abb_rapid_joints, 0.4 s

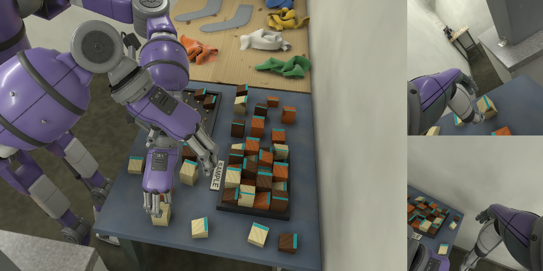R joints 90 39 -56 97 -127 92 -134, 563 -166 308, 0 0 -100, 100 0 0, 96, tips 15 -12 123, 21 106 124, 4 106 125, -13 107 122. L joints 92 7 -100 71 94 -40 -16, 484 -143 91, 0 0 -100, -24 97 0, 51, tips 15 -14 124, 24 -80 125, 6 -80 125, -10 -40 66. Torso joints 515. Base. Camera 732 -508 730, -24 66 -71, 94 34 -1
T_ROB_R: MoveAbsJ [89.5,39.3,-56.0,97.5,-126.9,91.6,-134.1], vmax, fine, tool0;
T_ROB_R: g_MoveTo 96.0;
T_ROB_R: Set_thumb [14.9,-12.0,123.1];
T_ROB_R: Set_index [21.1,105.6,124.2];
T_ROB_R: Set_middle [3.9,106.3,125.3];
T_ROB_R: Set_ring [-12.6,106.7,121.6];
T_ROB_L: MoveAbsJ [92.4,7.2,-100.4,71.0,93.5,-39.6,-16.1], vmax, fine, tool0;
T_ROB_L: g_MoveTo 51.1;
T_ROB_L: Set_thumb [14.7,-13.5,124.4];
T_ROB_L: Set_index [23.9,-79.6,125.4];
T_ROB_L: Set_middle [6.1,-79.6,125.3];
T_ROB_L: Set_ring [-10.0,-40.1,65.9];
Set_torso [515.4];
Set_base [0.0,0.0,0.0];

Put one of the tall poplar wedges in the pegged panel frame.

T_ROB_L: MoveAbsJ [91.2,6.6,-100.2,69.5,93.4,-39.2,-17.5], vmax, fine, tool0;
T_ROB_L: Set_thumb [14.8,-13.4,124.4];
T_ROB_L: Set_index [23.9,-79.7,125.4];
T_ROB_L: Set_middle [6.1,-79.4,125.2];
T_ROB_L: Set_ring [-10.0,-40.5,65.4];
